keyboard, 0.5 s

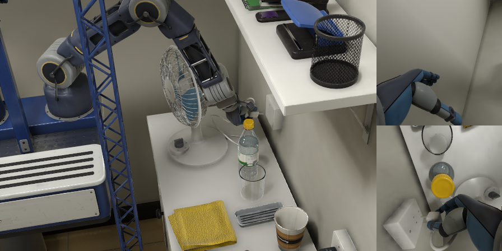R 142 1068 1438, 74 33 59, -36 93 -6, 9, tips 14 24 104, 13 54 105, 6 37 53, -8 37 47. L -669 803 1725, 99 15 -3, -9 40 -91, 81, tips 13 10 103, 18 -89 104, 3 -89 105, -11 -90 102. Camera 1255, -3 61 79, 100 6 0

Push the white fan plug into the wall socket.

R> d12 f6 l5 x9
